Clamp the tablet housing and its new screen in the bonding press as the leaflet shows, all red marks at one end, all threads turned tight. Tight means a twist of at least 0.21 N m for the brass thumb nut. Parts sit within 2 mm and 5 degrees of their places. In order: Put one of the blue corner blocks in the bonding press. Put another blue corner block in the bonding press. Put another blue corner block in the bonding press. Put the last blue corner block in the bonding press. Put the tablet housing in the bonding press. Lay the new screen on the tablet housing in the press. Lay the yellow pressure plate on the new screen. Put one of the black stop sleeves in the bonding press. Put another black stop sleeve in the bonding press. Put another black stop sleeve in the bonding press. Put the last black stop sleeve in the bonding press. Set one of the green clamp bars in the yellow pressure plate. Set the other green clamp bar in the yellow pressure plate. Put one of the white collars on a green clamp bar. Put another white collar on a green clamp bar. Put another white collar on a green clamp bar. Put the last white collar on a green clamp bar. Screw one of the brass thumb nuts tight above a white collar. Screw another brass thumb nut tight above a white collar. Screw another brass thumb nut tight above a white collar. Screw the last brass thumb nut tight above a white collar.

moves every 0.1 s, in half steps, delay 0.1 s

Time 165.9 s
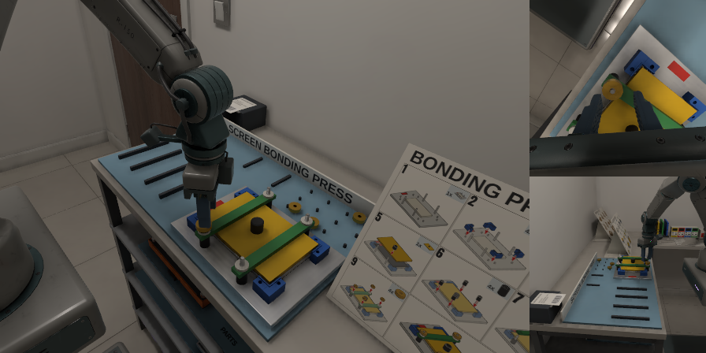C535 R484600363501600501498499600040e415492386

R559498542500402500500
R559500542500400500500
R559502542501400498500
R559500542501400498500
R559500542501400498500
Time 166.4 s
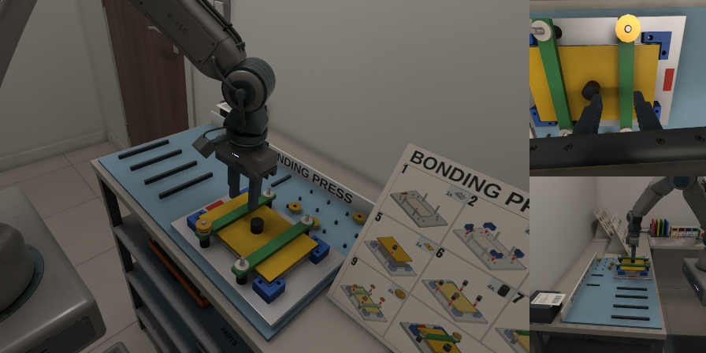C535 R500599374500600501419500559040e428490382

R560500543501400498500e550512493
R560502543501400498500e549516495
R559502542500400500500e550516493
R557504541500400500500e553518493
R555526539501404498500
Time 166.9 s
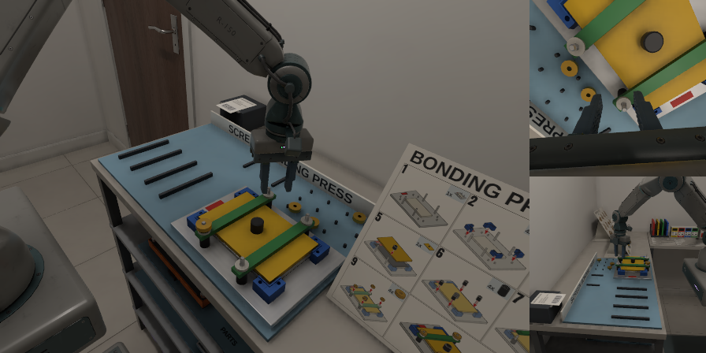C535 R517600385500600500405500468040e442494379

R549550537501414498500
R538558526500440500500
R522552514500464500500
R506530505503484500500
hold
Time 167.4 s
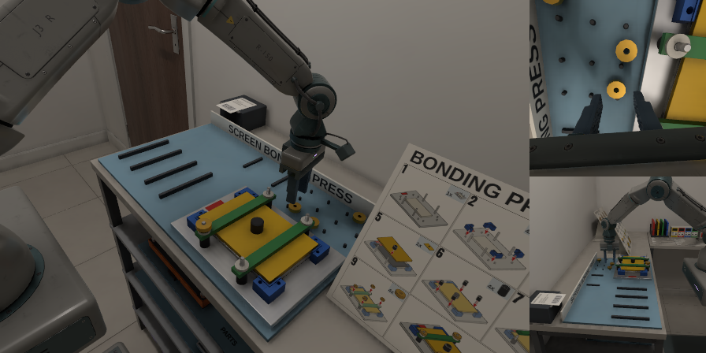C535 R528611393500600500445500416040e456503380

R500500500
hold
R500502500
R498514499498500499500
R497528500498498499500
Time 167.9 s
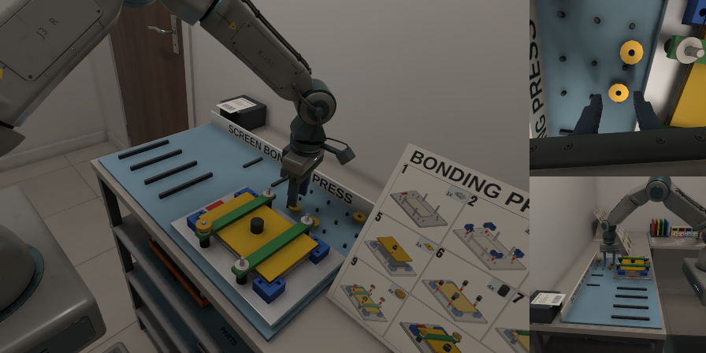C535 R528613394500600501447501415040e457503379

R498534503
R500530500
R500518500
hold
R500500500
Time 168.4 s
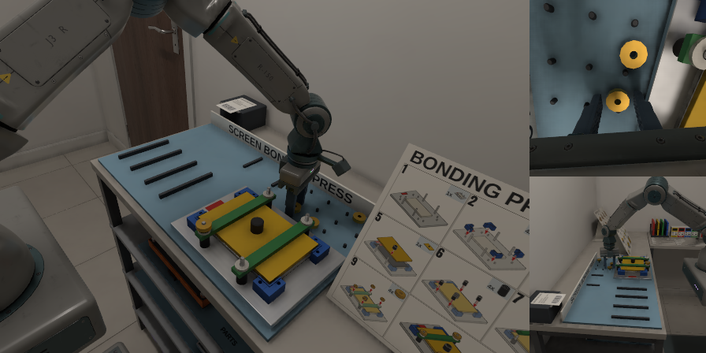C535 R528620394501600500447501415040e459507381

hold
R500500500500500500495
hold
R500498500500500500495
hold
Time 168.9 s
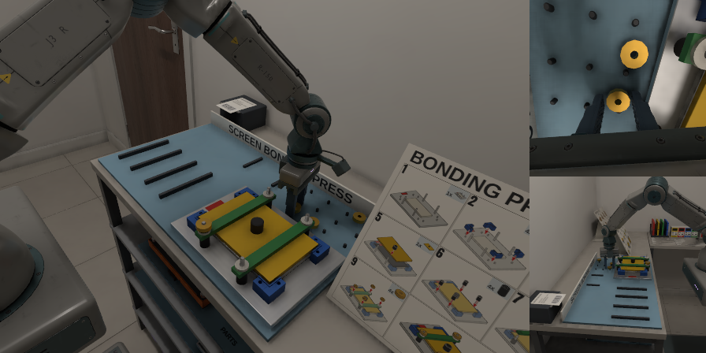C535 R528620394501600501447501415031e459507381

R500500500500500500495
hold
R500500500500500500495
hold
R500496500
R500478500500496500500
R498456499500486500500
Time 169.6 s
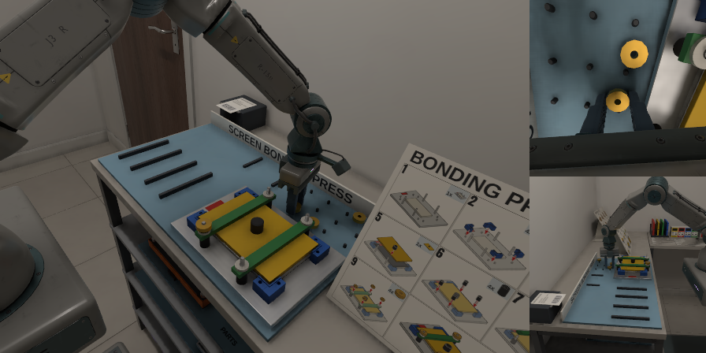C535 R528619394501600500448501415029e459507381

R494446498500456500500
R490448497500426500500
R488456496500408500500e491462468
R488464496500402500500
R487472498499402502500
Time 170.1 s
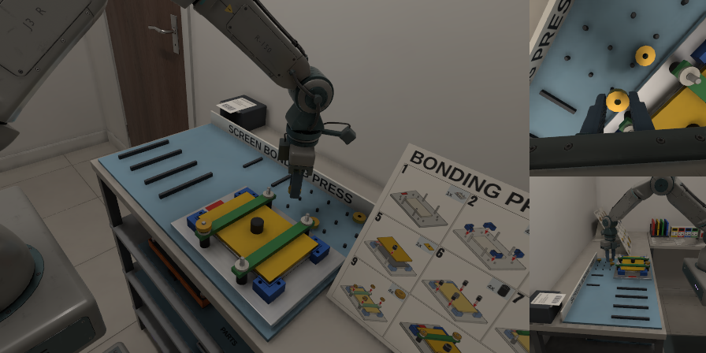C535 R526606393501600501504501400029e456497374

R488474496500402500500
R488478496500400500500
R487480498500400500500
R487484498500402500500
R487488498500402500500
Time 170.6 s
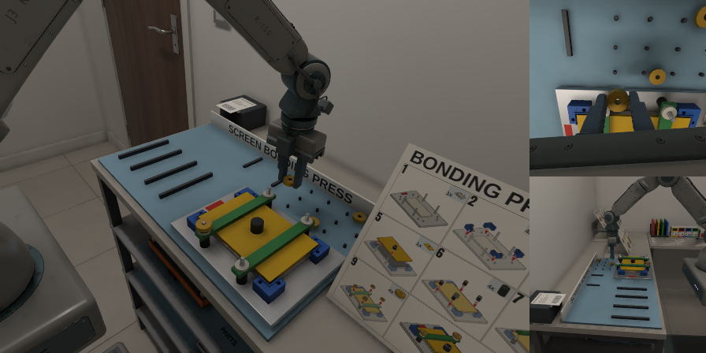C535 R522600393500600501583500445029e457490364

R487490498500402500500
R487494498500400500500
R487494498500400500500
R488492496500402500500
R486492495500402500500e501490476
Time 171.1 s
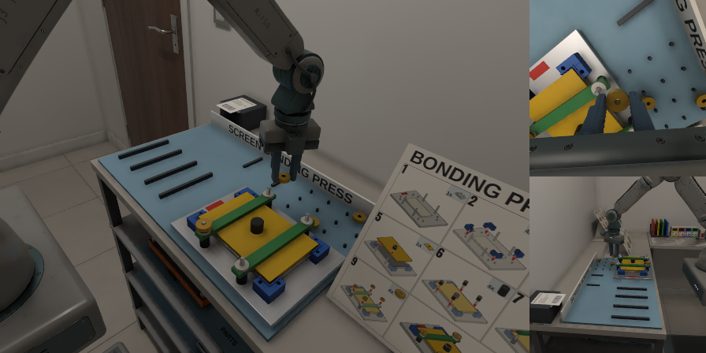C535 R519598392500600501594500534029e459486355

R485492496500400500500
R487494498500400500500
R488494496500402500500
R488494496500402500500
R487492498500402500500
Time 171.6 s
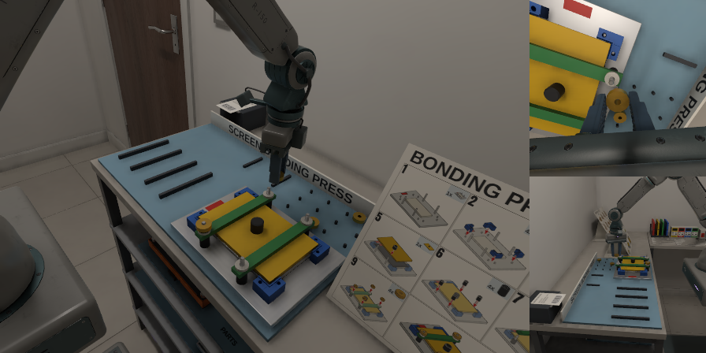C535 R515596391500600500528500596029e460484348

R487492498502402501500
R488494496502406501500
R490496497500426500500
R493496500500448500500e510500480
R497498500500472500500
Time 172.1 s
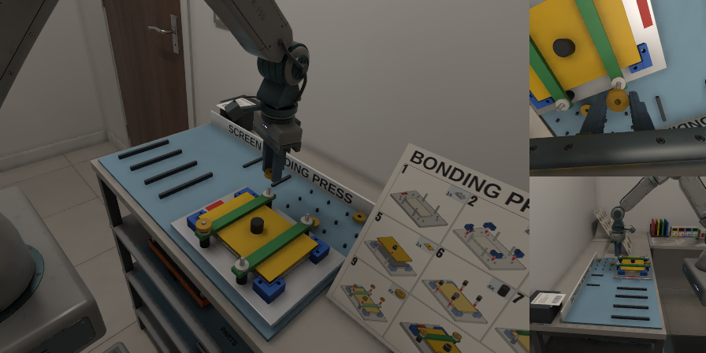C535 R512594390500600501450500586029e462482341

hold
hold
R499500502500500500500
R500502500
R498516499e514508495
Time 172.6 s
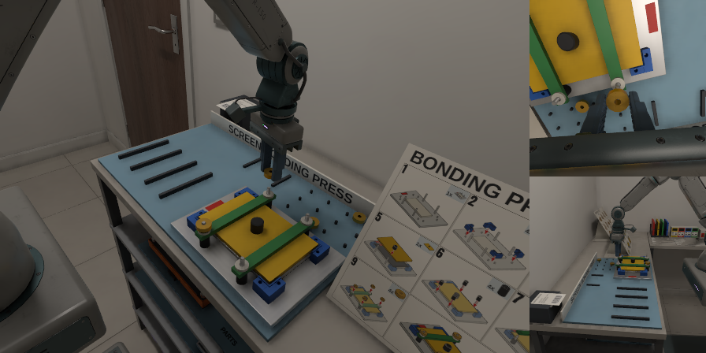C535 R512594390500600501443500582029e463483339

R497530500e523516493
R497532500e521516499
R500526500e515512504
R499518502e509508504
R500516500
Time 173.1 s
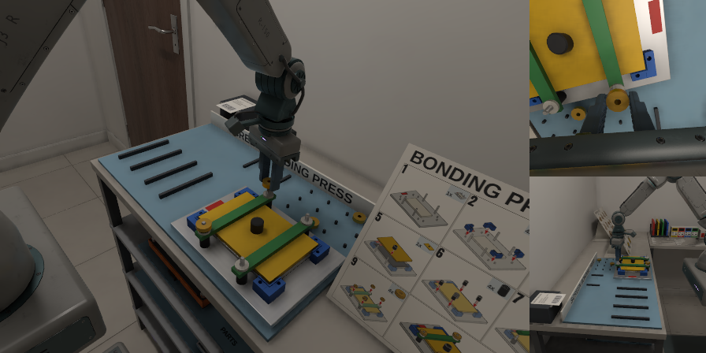C535 R512601390500600501443499582029e467486338

R500518500
R500518500500508500500
R500510500500550500500
R499504502500594500500
R499502502500614500500
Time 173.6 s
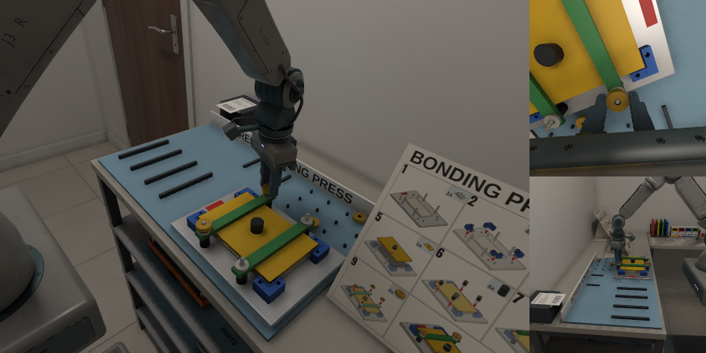C535 R512605390501600501466500594029e468487341

R497502500500618500500
R497502500500620500500
R497504500500620500500
R497504500500620500500
R499502502500620500500
